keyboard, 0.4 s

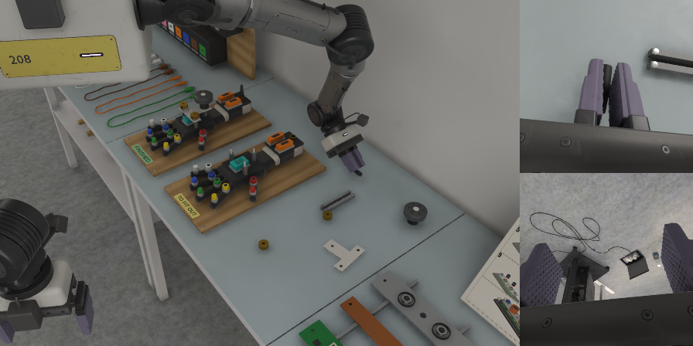R -295 622 386, 0 100 0, 99 0 12, 94. L 256 912 1047, 48 60 -64, -80 0 -60, 10. Base. Camera 958, 0 67 74, 100 1 0

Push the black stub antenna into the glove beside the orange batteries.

L> a38 r25 w32 i16 q17 j18 x10
